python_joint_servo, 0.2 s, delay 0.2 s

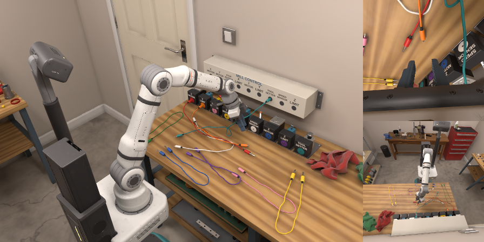R joints 10 24 99 -24 45 64, 620 -165 126, 18 -32 -93, 86 51 -1, 30. Torso joints 382. Base. Camera -434 -910 1110, 54 60 -59, 69 -71 -9
arm.servo_j([0.176, 0.416, 1.729, -0.413, 0.793, 1.123])
arm.gripper.move(0.030)
torso.move(0.382)
base.move(0.000, 0.000, 0.000)

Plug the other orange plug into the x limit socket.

arm.servo_j([0.177, 0.503, 1.798, -0.492, 0.650, 1.227])
